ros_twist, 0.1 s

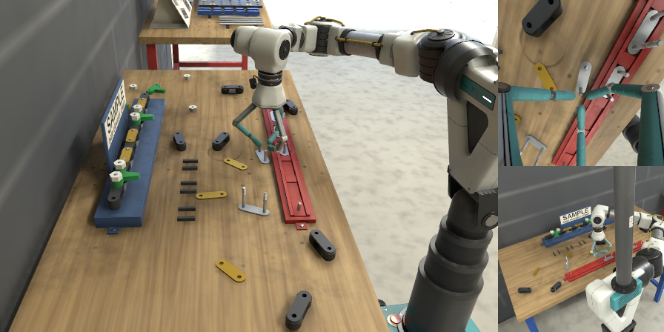R 466 -258 28, 0 0 -100, -98 19 0, 22, tips 0 -17 167, 15 8 167, -15 9 167. Base. Camera 713 795 666, -16 -83 -53, -98 17 3

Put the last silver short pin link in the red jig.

twist: {linear: {x: 0.000, y: -0.011, z: -0.074}, angular: {x: 0.00, y: 0.00, z: 0.00}}
gripper: {position: 0.022}
thumb: {thumb_x: 0.000, thumb_y: 0.000, thumb_z: 0.000}
index: {index_x: 0.000, index_y: 0.000, index_z: 0.000}
middle: {middle_x: 0.000, middle_y: 0.000, middle_z: 0.000}
cmd_vel: {linear: {x: 0.000, y: 0.000}, angular: {z: 0.00}}
